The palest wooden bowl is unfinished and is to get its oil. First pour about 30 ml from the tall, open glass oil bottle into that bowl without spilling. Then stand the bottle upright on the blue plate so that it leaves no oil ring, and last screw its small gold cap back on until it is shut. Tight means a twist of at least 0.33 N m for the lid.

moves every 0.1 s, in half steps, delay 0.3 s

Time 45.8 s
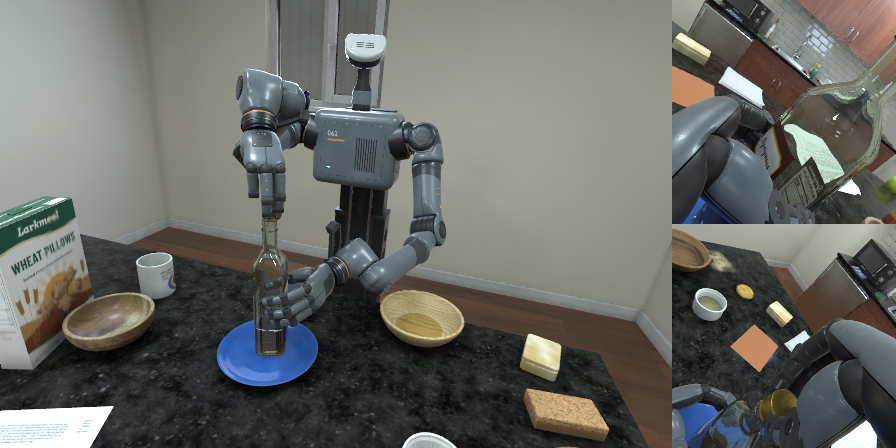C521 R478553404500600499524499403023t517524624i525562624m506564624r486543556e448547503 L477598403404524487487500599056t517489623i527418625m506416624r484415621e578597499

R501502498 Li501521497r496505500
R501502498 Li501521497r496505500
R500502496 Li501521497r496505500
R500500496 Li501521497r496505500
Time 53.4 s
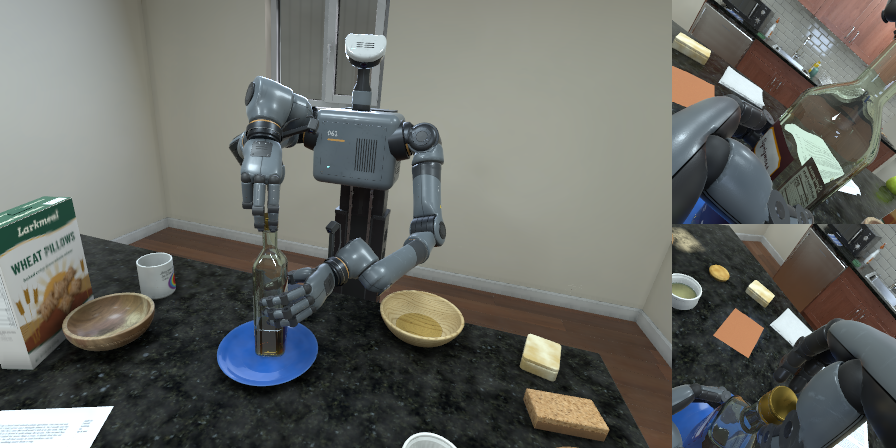C521 R478557402499600501521501402042t517518624i526576625m506576625r487540566e445544504 L477598403404524487487500599056t517489623i527418625m506416624r484415621e578597499

R504498500498446499500t501510498i500495499m500495498r500500499 Li501521497m499513497r495505500
R503498499500458500500t500503500i500498500m500498500r500500501 Li501521497m499513498r495505500
R499500497502462501500t500508499i500496499m500496499r500500499 Li501521497m499513498r495505500
R500500500500466500500t501514497i500494499m500494498r500500497 Li501521497m499514498r495505500
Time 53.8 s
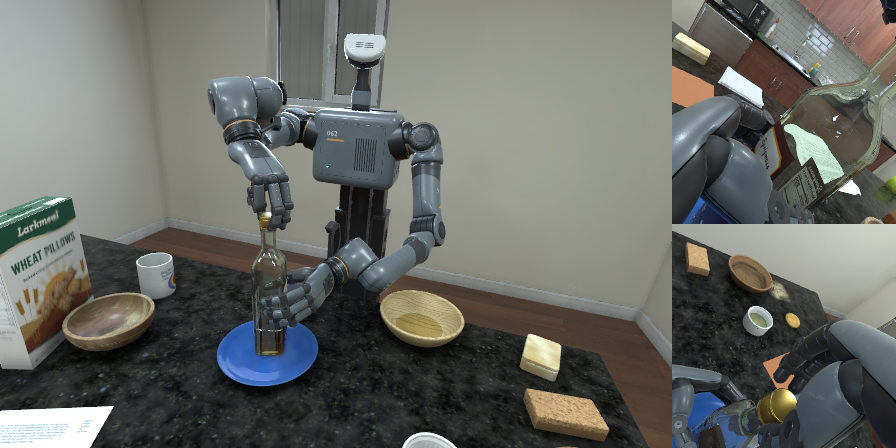C521 R478557402500600500569500428037t517520623i526574625m506573624r487540566e449537502 L477598403404524487487500599056t517489623i527417625m506416624r484415621e578597499

R502500501500478500500t502525492i499488497m500488496r500500497 Li501521497m499514497r495505500
R502498501t503532488i499485496m500486495r500500497e520474502 Li501522497m499514497r495505500
Rm500486495r500500497e493500501 Lt503461490i501522497m499514497r495505499e500500500
Rt503532487i499483495m500483494 Li501522497m499514497r495505499e500506500
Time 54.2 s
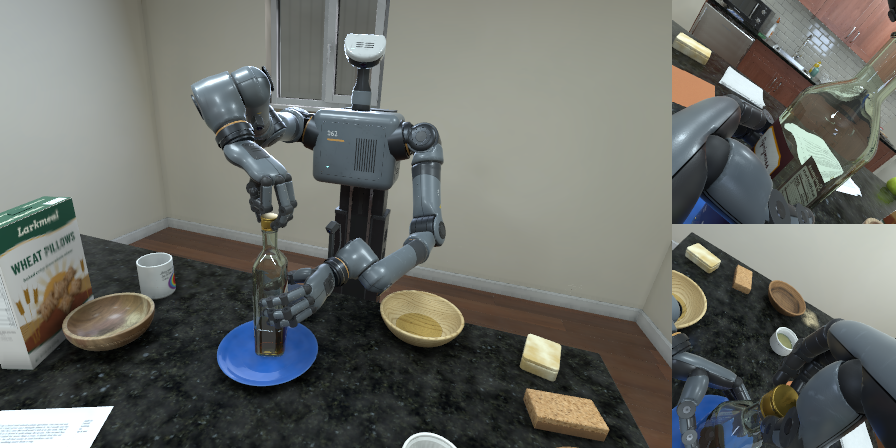C521 R478558402500600501584500446025t518527622i526569624m506569623r487540564e461524499 L478598403404524487487500599055t518488623i527417625m506416625r484415621e578597499

R497498501500506500500t503532487m500482494r500500497 Li501522497m499514497r495505500
R503498499500510500500 Li501522497m499514498r495506500
R500498500498512499500t503534486r500501497e449536506 Li501522497m499514498r495506500
R499500502498514499500 Li501522497m499514497r495505500
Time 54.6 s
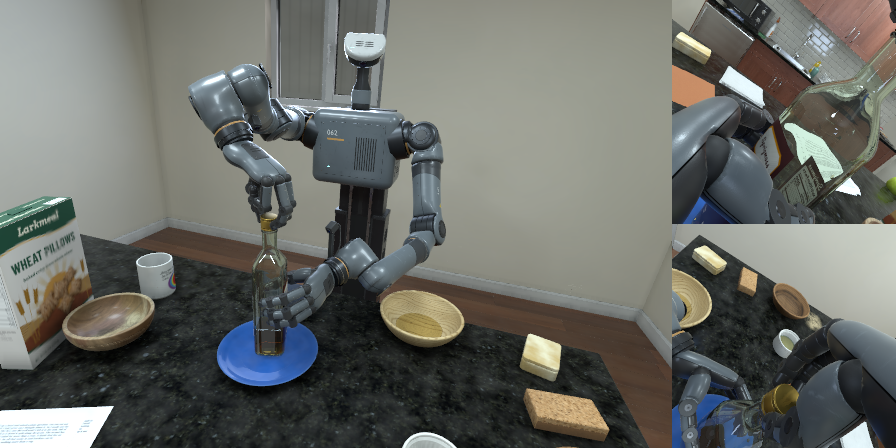C521 R478557402500600501584501445023t518528623i525567623m506568623r487540561e460525499 L477598403404524487487500599055t518488623i527417625m506416624r484415621e578597498

R498500504500514500500 Li501522497m499514497r495505500
R502498501500512500500i499485496r500501499 Li501522497m499514497r495505500
R503498499500512500500 Li501522497m499514497r495505500
R503500499500512500500 Li501522497m499514497r495505500
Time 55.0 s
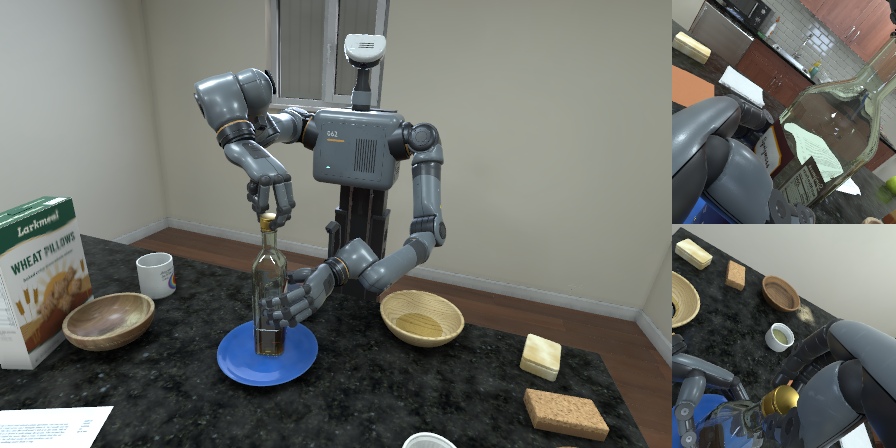C521 R477557402500600500578500437023t516527623i525566623m506568624r487541558e452531501 L477598403404524487487500599055t518488623i527417625m506416625r484415621e578597498

R499500502500512500500 Lt502461489i501522497m499514497r496505500
R497500501500512500500 Li501522497m499514497r496505500
R497500501500512500500 Li501522497m499514497r496505500
R500500500500512500500 Lt501461490i501522497m499514497r496505500
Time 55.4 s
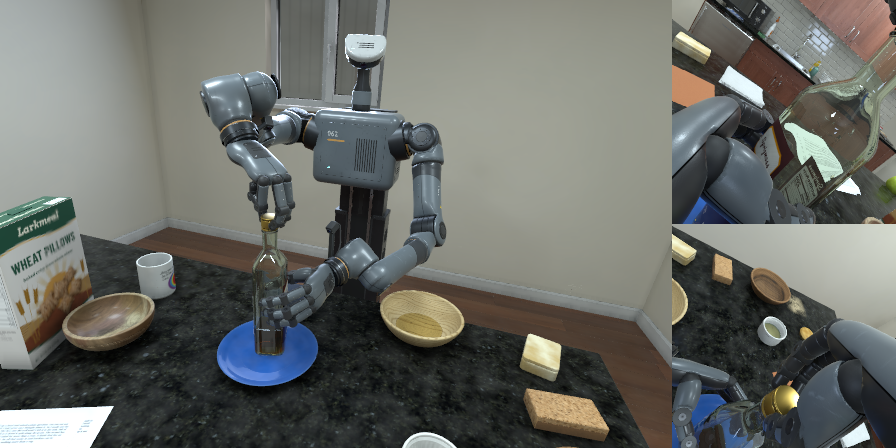C521 R478557402499600500572501431023t516527623i525566624m506568624r487542557e449534501 L477598403404524488487500599055t518488623i527417625m506416625r484415621e578597498

R502500501500512500500 Li501522497m499514497r496505500
R502500501500512500500 Li501522497m499514497r496505499
R500500500500516500500 Li501522497m499514497r496505499
R498500499500524500500 Li501522497m499514497r496505500
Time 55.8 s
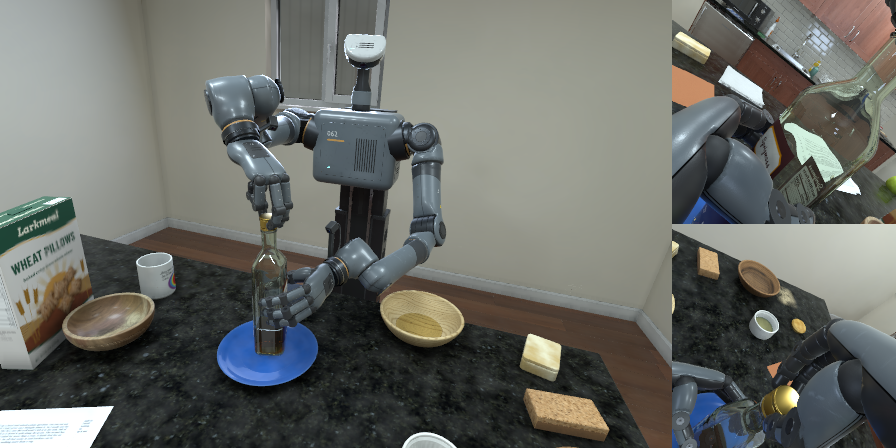C521 R478557402500600500565501424023t516527623i525566624m506568624r487542557e447536502 L477598403404524488487500599055t518488623i527417625m506416625r484415621e578597498

R500500500500528500500 Li501522497m499514497r496506500
R500500500500530500500t506534486i499485495m500482492r500501499 Li501522497m499514497r496506500
R500498500500530500500 Li501522497m499514497r496505500
R500500500500530500500 Li501522497m499514497r496505500
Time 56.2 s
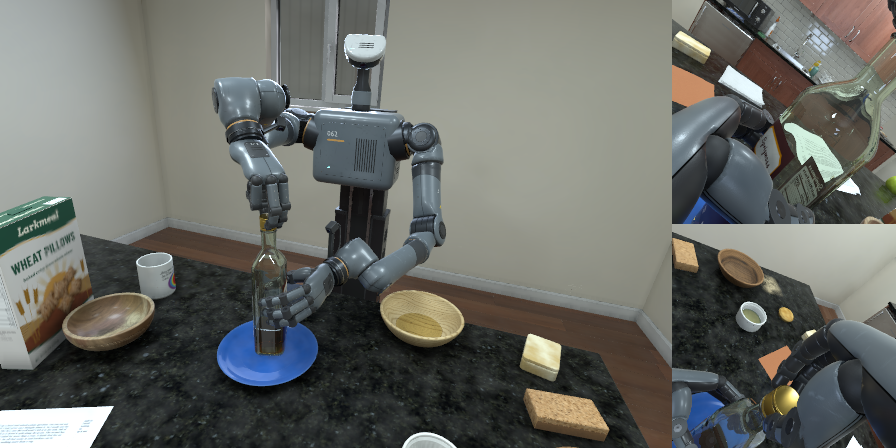C521 R478557402500600500552501415023t516527623i525566624m506568624r487542557e444539503 L477598403404524488487500599055t518488623i527417625m506416625r484415621e578597498

R499500502500542500500 Li501522497m499514497r496505500
R499500502500566500500 Li501522497m499514497r496505500
R499500502500582500500 Li501522497m499514497r496505500
R499500502500588500500 Li501522497m499514497r496505500
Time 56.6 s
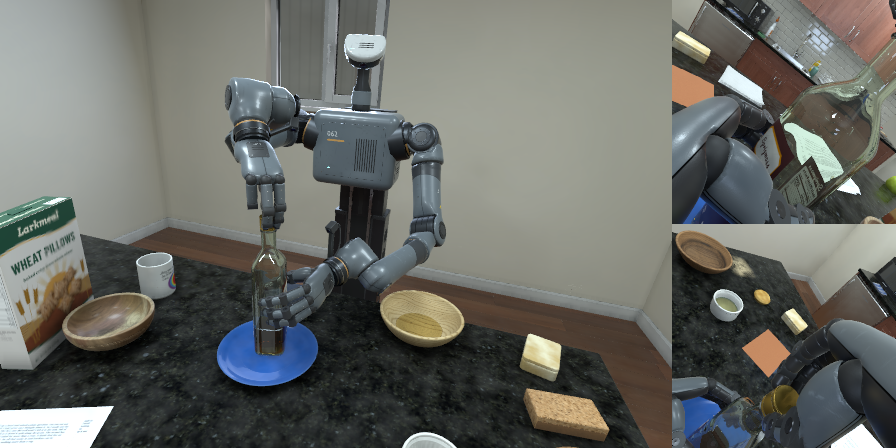C521 R477557402500600501528501404023t517527623i525566624m506568624r486543556e442542504 L477598403404524488487500599056t518488623i527417625m506416625r484415621e578597498

R499500502500590500500 Li501521497m499514497r496505500
R499500502500590500500 Li501521497m499514497r496505500
R497502501502590501500 Li501521497m499514497r496505500
R497502501502590501500 Li501521497m499513497r496505500
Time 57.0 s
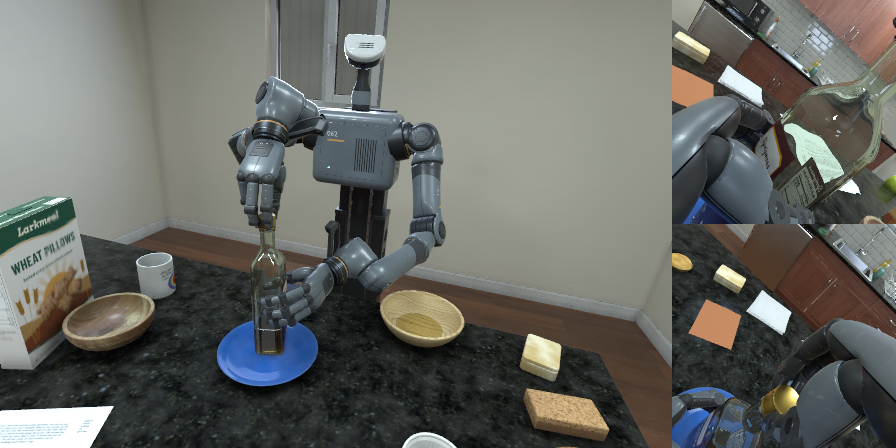C521 R477557403500600500465500406023t518527623i525566624m506568624r486543556e448542503 L477598403404524488487500599056t517489623i527417625m506416625r484415621e578597498

R498502504502570501500t502518495i499492498m500491497 Li501521497m499513497r496505500
R501500503501534503500t499500500i500500501m500500501 Li501521497m499513497r496505500
Rt500499500i500501500m500501500 Li501520497m499513497r495505500
R497502501500500500500t500499500i500501500m500502500 Li501520497r495505500
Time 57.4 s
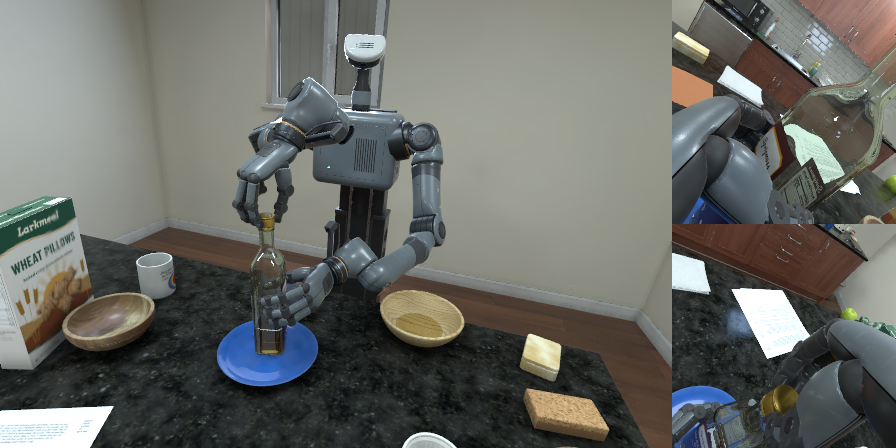C521 R476557403500600500417500444023t518527623i525567624m506568624r486543556e464536499 L477598403404524488487500599056t516489623i527418625m506416624r484415621e578597498

R497502501t500499499i500502499m500502499 Li501520497r495505500
Rt500498500i500502500m500503500 Li501520497r495505500
Rt499492500i501507500m500506500r500498504 Li501520497r495505500
Rt499492500i501507500m500504500r500497506 Li501520497r495505500
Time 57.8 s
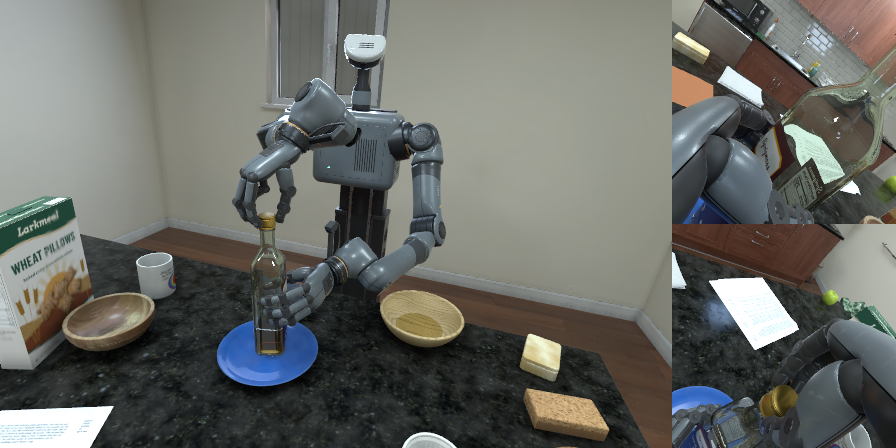C521 R476557404500600500415500447029t518524623i526569624m506570624r486543556e466536498 L477598403404524487487500599056t516489623i527418625m506416624r484415621e578597499

Rt499495500i500504500m500503500r500497507 Li501520497r495505500
Rt500499500r500499506 Li501520497r495505500
Rt500501500r500500504 Li501520497r495505500
Li501520497r495505500
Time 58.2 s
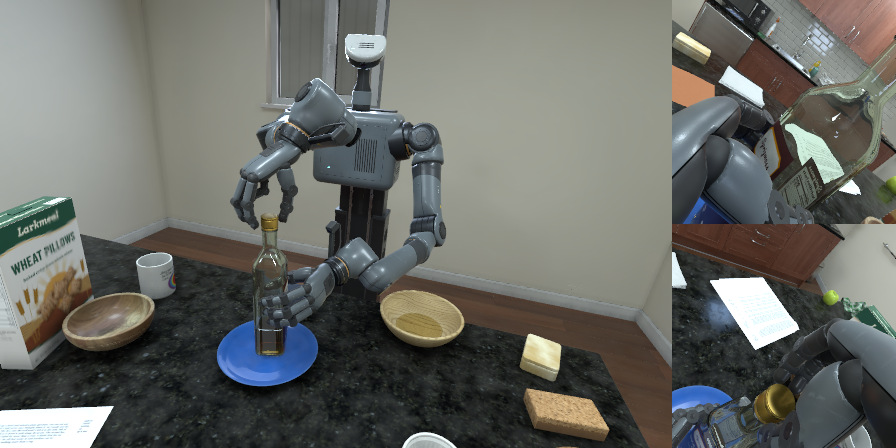C521 R476558404500600500415500447042t517517623i526576624m506575624r487540562e465536498 L477598403404524487487500599056t516489623i527418625m506416624r484415621e578597499

Rr500500501 Li501520497r495505500
Rr500500501 Lt504460489i501520497r495505500
Li501520497m499513497r495505500
R501500498500480500500e469506506 Li501520497m499513497r495505500
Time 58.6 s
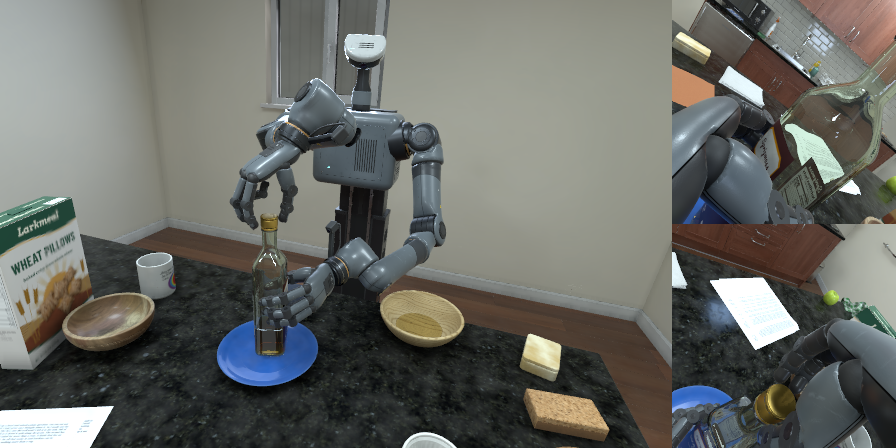C521 R476558403500600500415500447041t517517623i526575624m506575624r487540566e465536498 L477598403404524487487500599056t516489623i527418625m506416624r484415621e578597499

R504500497500446500500 Li501520497m499513497r495505500
R500500500500422500500 Li501520497m499513497r495505500
R498500499500412500500 Li501520497m499513497r495505500
R499498497500412500500 Li501520497m499513497r495505500
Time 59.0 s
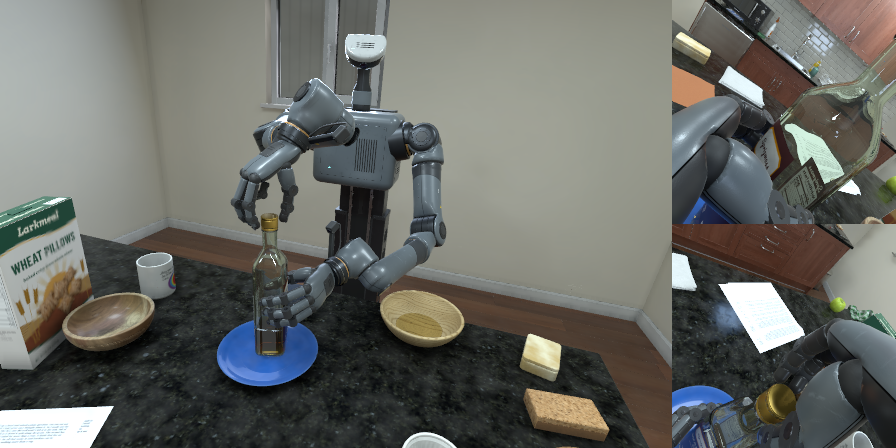C521 R477558403499600500427500432041t517518623i526575624m506575624r487540567e459537499 L477598403404524487487500599056t517489623i527418625m506416624r484415621e578597499

R504498497501412498500 Li501520497m499513497r495505500
R504498497499412497500e459504516 Li501521497m499513497r495505500
R502500496498412499500 Li501521497m499513497r495505500
R499500497498412499500 Li501520497m499513497r495505500
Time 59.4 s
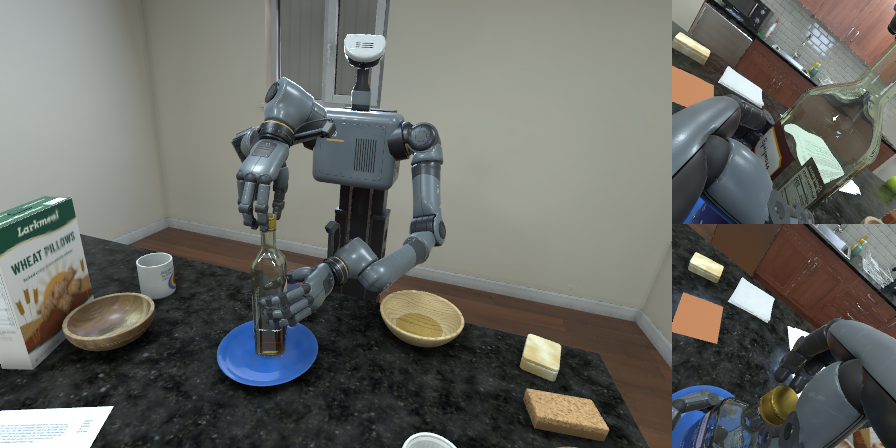C521 R477558403499600501483501402041t517518623i526575624m506575624r487540567e446542503 L477598403404524487487500599056t517489623i527418625m506416624r484415621e578597498

R498500499501412498500 Li501520497m499513497r495505500
R501498498499432497500 Li501521498m499513498r495505500
R503498499498466499500 Li501521498m499513498r495505500
Li501521497m499513498r495505500
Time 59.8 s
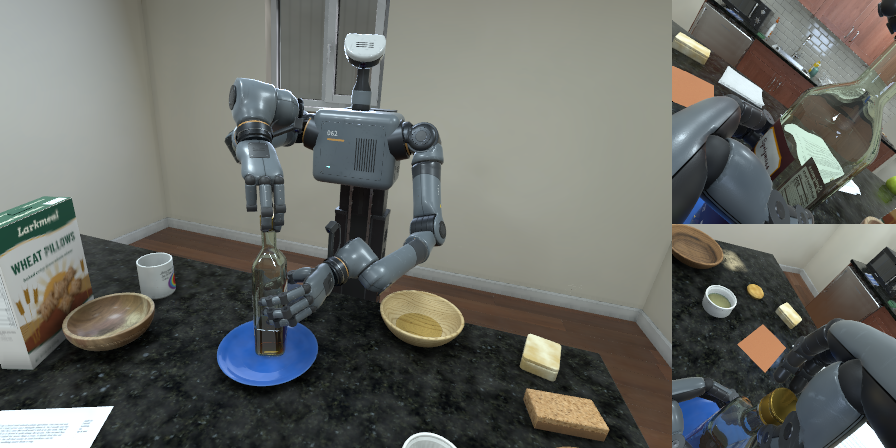C521 R477558402499600501546501411041t517518623i526575624m506575624r487540567e444540504 L477598403404524487487500599056t517489623i527418625m506416624r484415621e578597498

Li501521497m499514498r495505499
Li501521497m499514498r495505499
R500500500 Li501521497m499514498r495505500
Rt500502500i500498500m500498500 Li501521497m499514497r495506500
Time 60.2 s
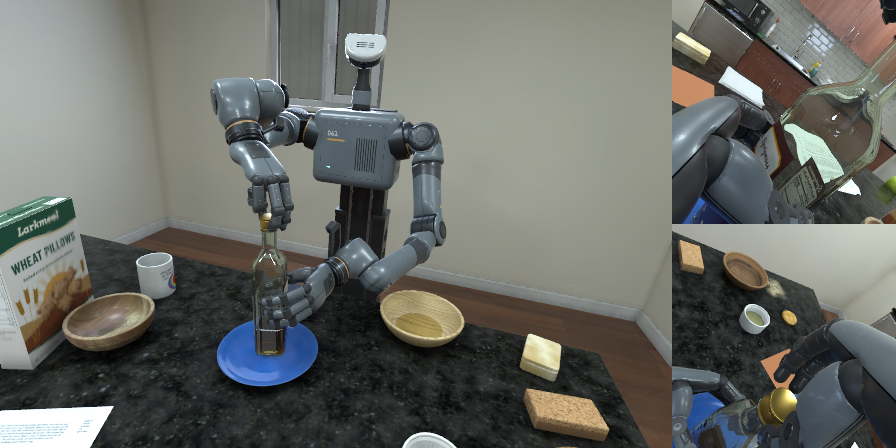C521 R478558402500600500559500420041t517518623i526575624m506575624r487540567e445538503 L477598403404524487487500599056t517489623i527417625m506416625r484415621e578597498

R499500502t500503500m500499500 Li501521497m499514497r495506500
Rt501513498i500494499m500495499r500500498 Li501521497m499514497r495506500
R497500501t500503500i500496500m500497500r500500501 Li501521497m499514497r495505500
Rt500498501i499492501m500492501r500500501 Li501521497m499514497r495505500
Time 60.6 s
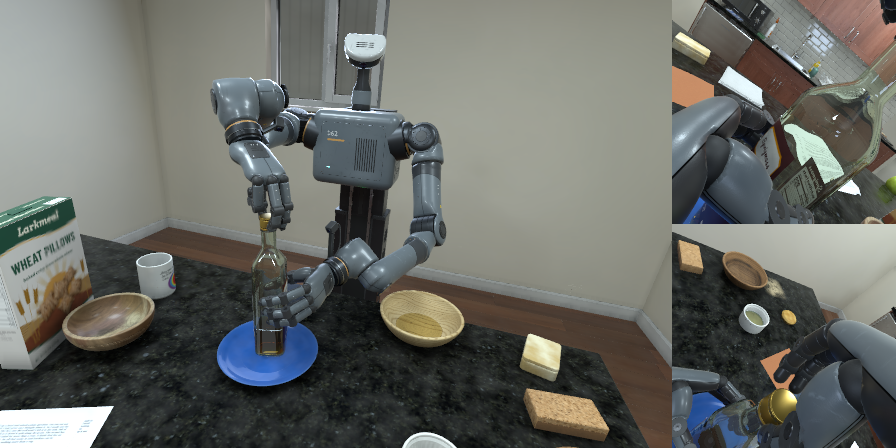C521 R478558402500600500559500419039t517519623i526574624m506574624r487540567e445538503 L477598403404524487487500599056t517489623i527417625m506416625r484415621e578597498

Rt499495501i499491501m500490501r500500501 Lt503460490i501521497m499514497r495505500
Rt500512498i500496499m500496499r500500499 Li501521497m499514497r495505500
Rt502529492i499491496m500492496r500500497 Li501521497m499514497r495505500
Rt504541485i499485494m500487493 Li501521497m499514498r495505500
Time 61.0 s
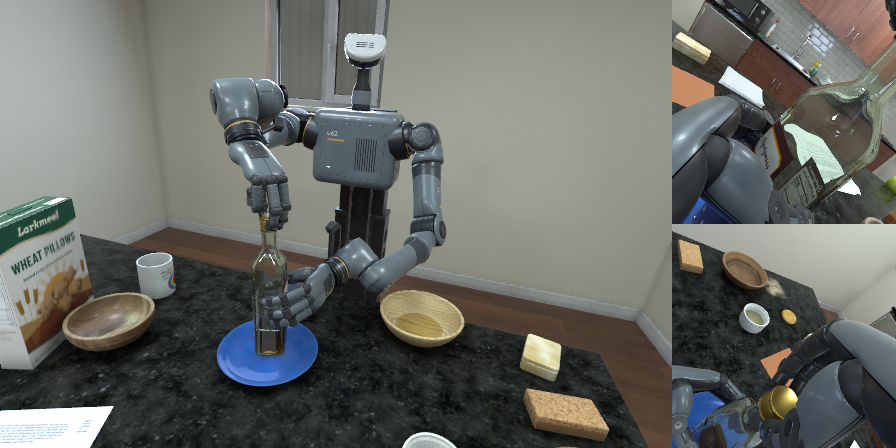C521 R477558402500600500559500419029t517521624i525566625m506566625r487540567e445538503 L477598403404524487487500599056t517489623i527417625m506416625r484415621e578597498

Rt504535486i499482493m500484492r500500497 Li501521497m499514498r495505500
R500498500500506500500t505535486i498480493m500482492r500500497 Li501521497m499514497r495505500
R499498502500538500500r500500497 Li501521497m499514497r495505500
R499498502500570500500r500500497 Li501521497m499514497r495505500
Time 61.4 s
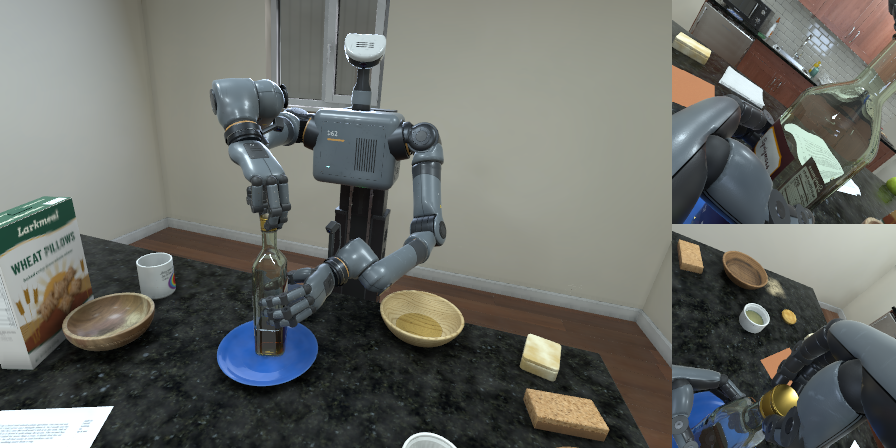C521 R477558402500600500559500419023t516527623i525567624m506566624r487540564e445538503 L477598403404524487487500599056t517489624i527417625m506416625r484415621e578597498

R498500504500586500500 Li501521497m499514497r495505500
R499500502500590500500r500501497 Li501521497m499514497r495505500
R500500500500590500500 Li501521497m499514497r495505500
R500500500500586500500 Li501521497m499514497r495505500
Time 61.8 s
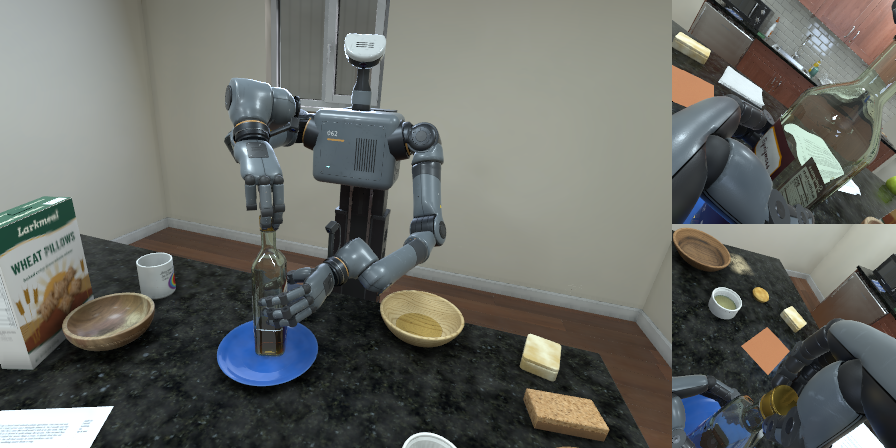C521 R477558403500600501520501402023t516527623i525566624m506566624r487540560e442542505 L477598403404524487487500599056t517489624i527417625m506416625r484415621e578597498

R499500502500564500500t506536485r500501498e530488487 Li501521497m499514497r495505500
R499500502499542502500 Li501521497m499514497r495505500
R497500501499530502500 Li501521497m499513497r495505500
R497500501500528500500 Li501521497m499513497r495505500
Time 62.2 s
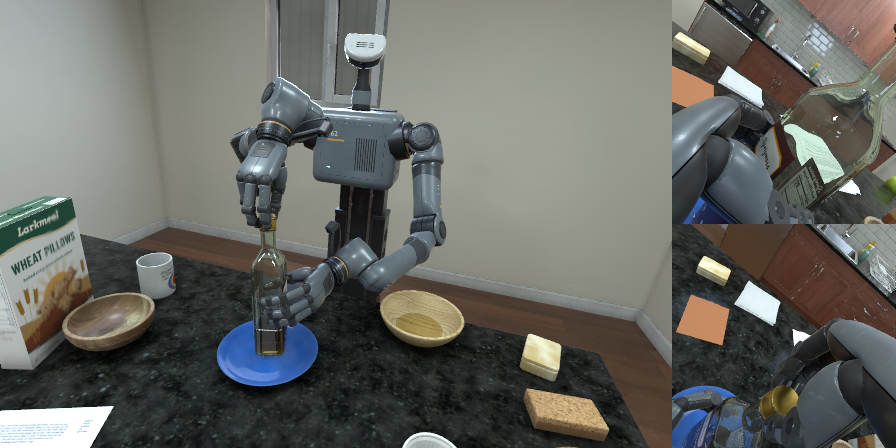C521 R477558403501600501461501408023t516527623i525566624m506566624r487541558e448541502 L477598403404524488487500599056t517489624i527417625m506416625r484415621e578597498

R500500500500528500500 Lt504460489i501521497m499513497r495505500
R502500501502528501500 Li501521497m499513497r495505500
R502500501502528501500 Li501521497m499514497r495505500
R499500502499528502500 Li502521497m499513497r495505500
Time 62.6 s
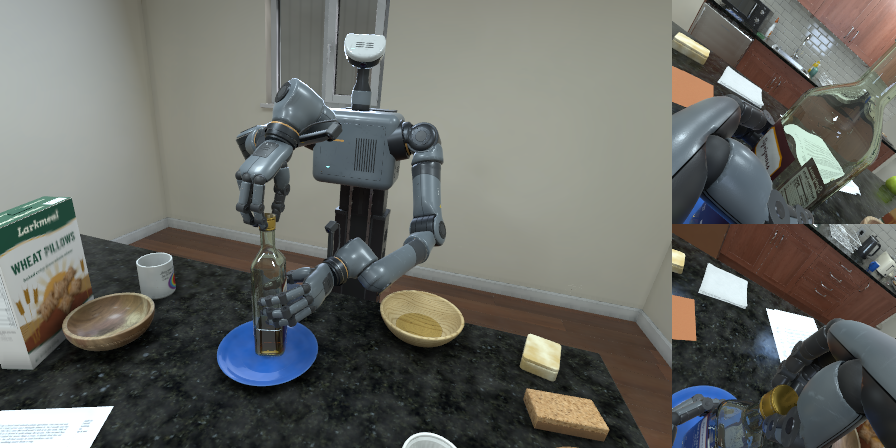C521 R476558403500600500442500419023t515527623i525566624m506566624r487542556e452540501 L477598403404524488487500599056t517489623i527418625m506416625r484415621e578597498

R499500502499528502500 Li502521497m499513497r495505500
R497500501500528500500 Li502520497m499513497r495505500
R499500502500528500500t511536485r500501500 Li502520497m499514497r495505500
R499500502500528500500 Li502520497m499514497r495505500
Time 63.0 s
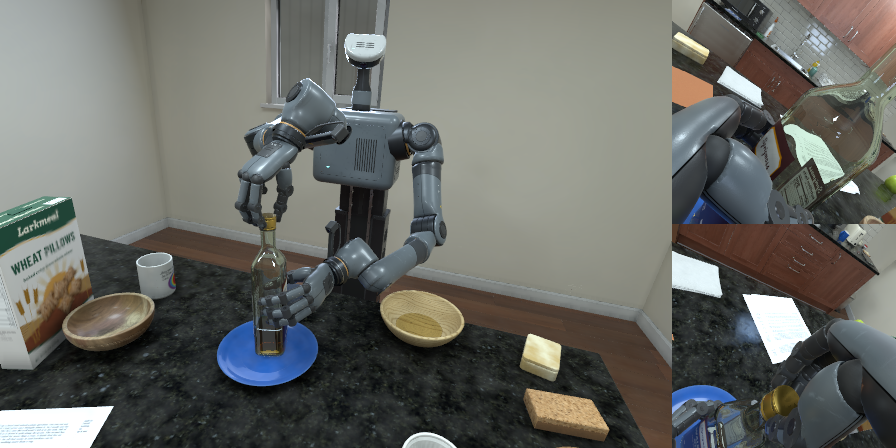C521 R477558403500600500427500432023t513527623i525565624m506567624r487542556e458538499 L477598403404524488488500599056t516489623i527418625m506416625r484415621e578597498

R500502500500518500500 Li502520497m499513497r495505500
Li502520497m499514497r495505500
R499500502 Lt506460490i502520497m499514497r495505499
Rt513536485i498483494 Li502520497m499514497r495505499
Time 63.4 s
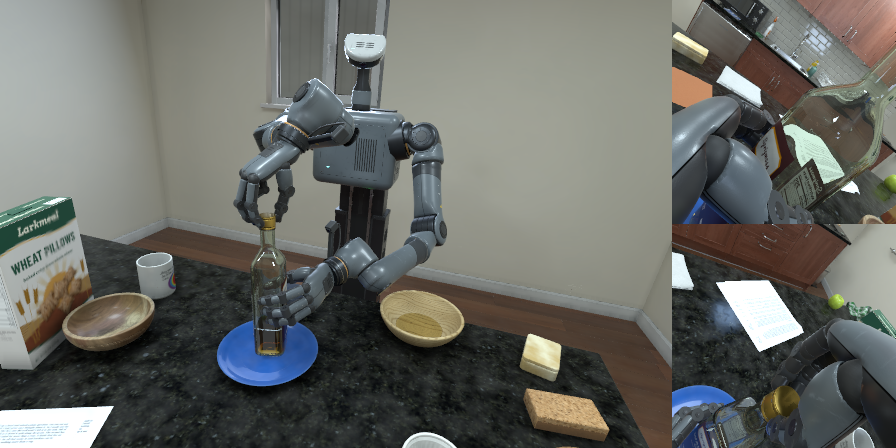C521 R477558403500600500416500445023t512527623i525565624m506567624r486543556e464536498 L477598403404524488488500599056t516489623i527418625m506416625r484414621e578597498

Li502520497m499513497r495505500
Li502520497m499513497r495506500
Rt514537485 Li502520497m499514497r495506500
Li502520497m499514497r495506500
